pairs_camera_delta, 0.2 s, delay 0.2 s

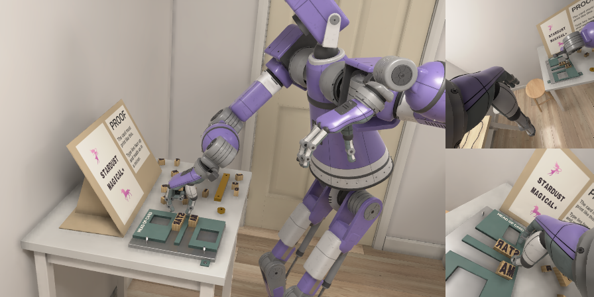R -126 178 1286, -8 91 40, -98 -15 13, 19, tips 15 23 124, 16 71 125, 7 44 69, -10 40 63. L 227 20 952, -8 91 40, 98 -1 21, 96, tips 15 12 123, 21 -106 124, 4 -106 125, -13 -107 122. Base. Camera 747, 8 -91 -40

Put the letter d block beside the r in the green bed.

R: position x=+6 y=-57 z=+111 rotation rx=+0.4 ry=-3.7 rz=-2.1 grip=+1 thumb thumb_x=+0 thumb_y=+0 thumb_z=+0 index index_x=-1 index_y=+1 index_z=+0 middle middle_x=+0 middle_y=+0 middle_z=+5 ring ring_x=+0 ring_y=+1 ring_z=+3 | L: position x=+0 y=-1 z=+1 rotation rx=-0.1 ry=+0.0 rz=+0.0 index index_x=+0 index_y=+0 index_z=+0 middle middle_x=+0 middle_y=+0 middle_z=+0 | base forward=+0 left=+0 turn_left=+0.0
